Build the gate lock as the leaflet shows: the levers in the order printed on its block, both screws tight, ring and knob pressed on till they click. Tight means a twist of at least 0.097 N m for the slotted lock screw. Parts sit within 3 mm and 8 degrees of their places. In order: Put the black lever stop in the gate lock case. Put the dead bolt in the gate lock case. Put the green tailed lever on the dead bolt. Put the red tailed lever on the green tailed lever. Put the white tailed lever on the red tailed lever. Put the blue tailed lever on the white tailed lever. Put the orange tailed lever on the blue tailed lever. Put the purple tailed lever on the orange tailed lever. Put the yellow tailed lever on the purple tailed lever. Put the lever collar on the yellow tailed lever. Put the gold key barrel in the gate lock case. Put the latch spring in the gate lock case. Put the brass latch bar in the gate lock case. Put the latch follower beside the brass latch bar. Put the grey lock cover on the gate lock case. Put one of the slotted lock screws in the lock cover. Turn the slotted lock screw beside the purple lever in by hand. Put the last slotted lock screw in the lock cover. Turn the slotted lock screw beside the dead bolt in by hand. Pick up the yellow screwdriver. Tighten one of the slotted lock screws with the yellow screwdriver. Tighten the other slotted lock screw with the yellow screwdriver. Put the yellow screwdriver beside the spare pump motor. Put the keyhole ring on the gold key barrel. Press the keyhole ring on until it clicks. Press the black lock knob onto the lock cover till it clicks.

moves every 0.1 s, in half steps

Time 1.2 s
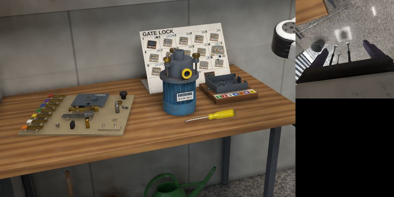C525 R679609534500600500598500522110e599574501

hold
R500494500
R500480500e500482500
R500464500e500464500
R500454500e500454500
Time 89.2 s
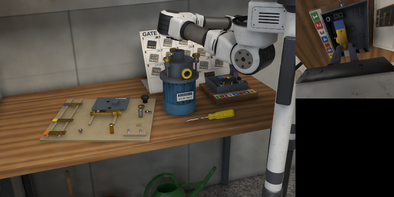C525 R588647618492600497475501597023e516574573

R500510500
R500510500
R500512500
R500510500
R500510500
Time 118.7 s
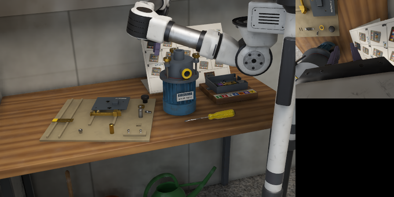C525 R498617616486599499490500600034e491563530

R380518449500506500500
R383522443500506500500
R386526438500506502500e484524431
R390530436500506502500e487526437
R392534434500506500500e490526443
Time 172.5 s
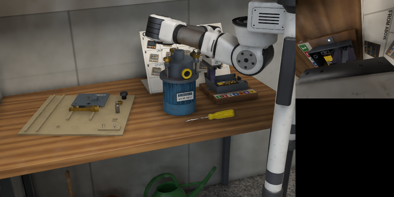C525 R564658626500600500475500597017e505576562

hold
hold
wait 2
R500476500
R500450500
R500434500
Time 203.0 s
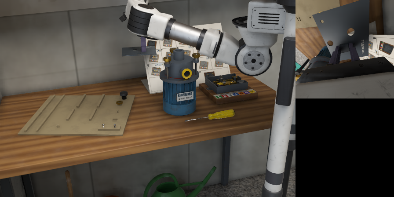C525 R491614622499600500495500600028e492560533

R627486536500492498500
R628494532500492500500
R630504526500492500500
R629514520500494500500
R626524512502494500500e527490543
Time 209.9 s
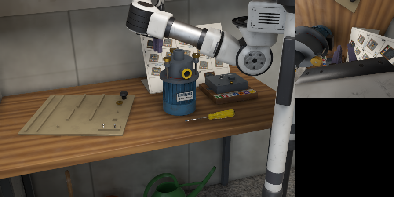C525 R501615614500600500443500582019e491559527

R394512419500484500500
R405520406500484502500
R416524399498484502500
R427532391498486500500
R437538386500486500500
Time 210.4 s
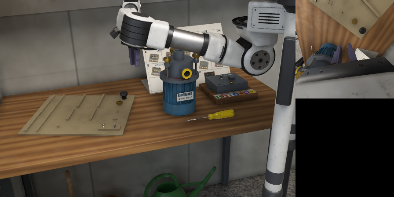C525 R479620590500600500433500574019e487562501

R445542383500486500500
R453544383498486500500
R457550382500486500500
R459552382500486500500
R459554384500486500500
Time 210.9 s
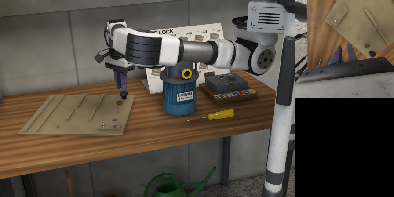C525 R465634556500600500423499564019e492568472

R462558392498486500500
R471566419498490498500
R482572450500494500500
R491566477
R497552492
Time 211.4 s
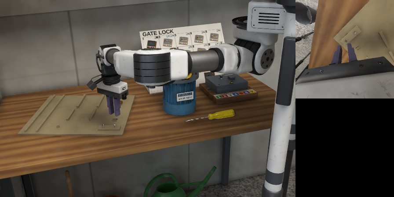C525 R460652540500600500419500559019e497576459

R500528500
R500510500
hold
hold
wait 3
R498516502
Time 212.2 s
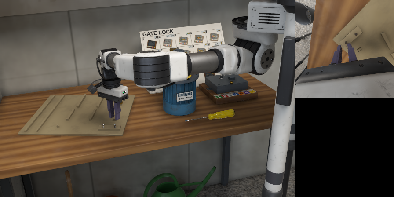C525 R460654540500600500419500559019e497578459

R494532505
R494534505
R496528502
R498522500
R498518500
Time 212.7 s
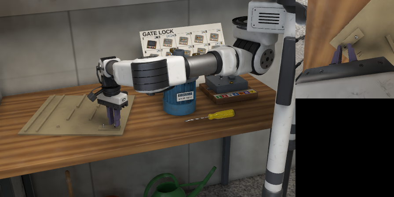C525 R459662540500600500419500559019e495582461

hold
hold
hold
R500500500500500498481
hold
R500500502500500500500
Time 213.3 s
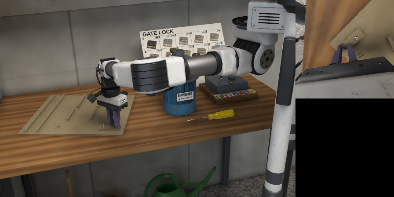C525 R459663541501600500419500559019e495583461

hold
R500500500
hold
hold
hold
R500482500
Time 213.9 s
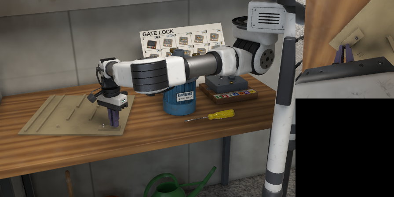C525 R459663541500600500419500559008e495582461

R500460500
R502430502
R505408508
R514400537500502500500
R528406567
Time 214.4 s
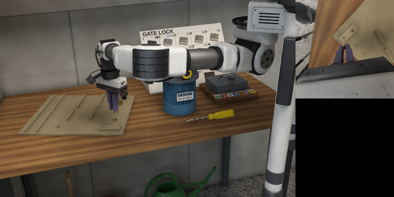C525 R460644544500600500419500559009e496572462

R537420596498504498500
R541434610500504498500
R543444618500504500500
R548448619500504500500
R552452619500504500500
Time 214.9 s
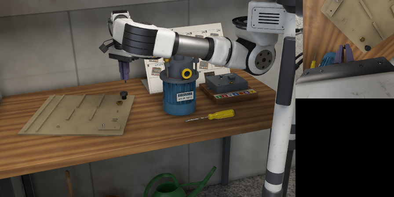C525 R471626573500600499422501562008e489563485

R554456619502504500500
R561462616502504500500
R571468613500504500500
R582474606500504500500
R592478598502506500500
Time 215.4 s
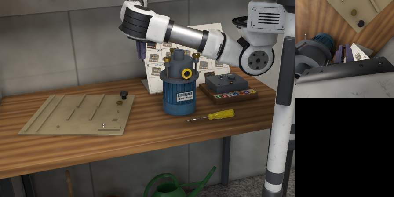C525 R489616603501600499424501565008e489558514

R602486587
R613492574502504500500
R623502555500504500500
R629512536500506500500
R632524513
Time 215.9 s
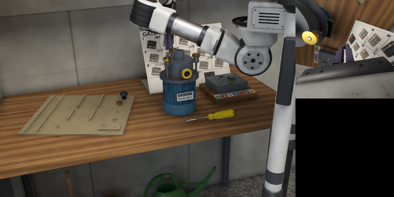C525 R520615621500600499427500568008e495556535

R632532493500504500500
R626542476500504498500
R621550464500504498500
R612562453500504498500
R603570448500504498500
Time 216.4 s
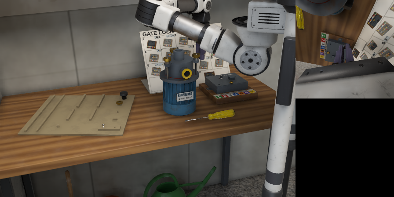C525 R553627615500600499429500571008e498557544

R589574450500504498500
R572572458500504500500
R545562473
R523548487
R508526495
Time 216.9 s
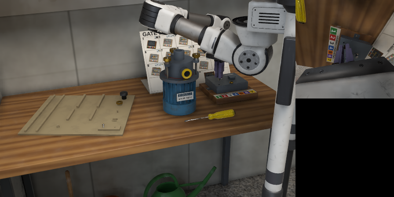C525 R569645606500600500431500572008e501562552

hold
hold
hold
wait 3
R498502500
R498506500
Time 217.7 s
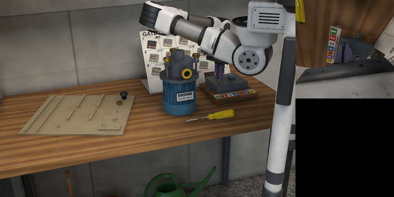C525 R569646605500600500431500572008e501563552

R498510500
R500512500
R500512498
R500510498
R500510500
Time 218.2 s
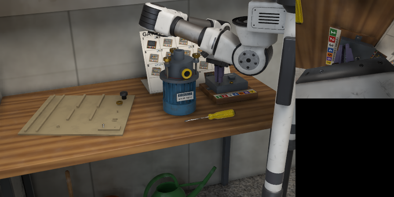C525 R569649605500600499431500572008e501564553

R502510500
R502510500
R500510500
R500508500
R500504500
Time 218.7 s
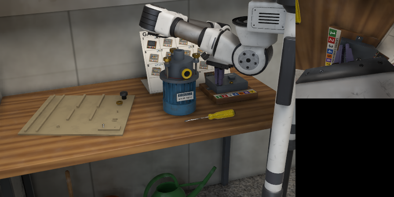C525 R569651605500600500431500572008e501565553

hold
hold
R500500500500546500500
R500500500500592500500
R500500500500610500500
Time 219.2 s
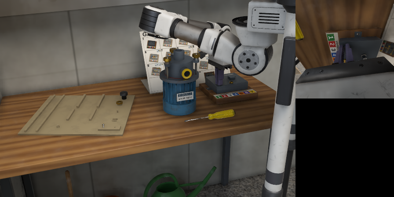C525 R569651605500600500468500595008e500567553

R500500500500610500500
R500500500500610500500
R500500500500610500500
R500500500500610500500
R500500500500612500500
